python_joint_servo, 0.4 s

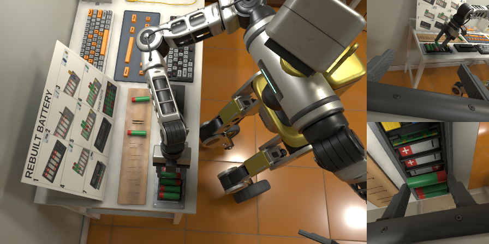R joints 69 16 -88 99 -118 71 -158, 407 64 48, 15 31 -94, -89 46 0, 64. L joints -41 31 76 117 130 -93 121, 224 407 238, 63 -72 -29, -74 -67 4, 110. Torso joints 384. Base. Camera 499 264 1059, -18 -32 -93, -92 40 4
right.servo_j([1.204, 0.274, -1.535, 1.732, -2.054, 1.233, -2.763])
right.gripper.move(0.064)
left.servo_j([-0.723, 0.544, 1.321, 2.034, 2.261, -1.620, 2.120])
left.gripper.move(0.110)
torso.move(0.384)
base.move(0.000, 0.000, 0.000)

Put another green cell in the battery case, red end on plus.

right.servo_j([1.196, 0.263, -1.542, 1.713, -2.062, 1.222, -2.766])
right.gripper.move(0.056)
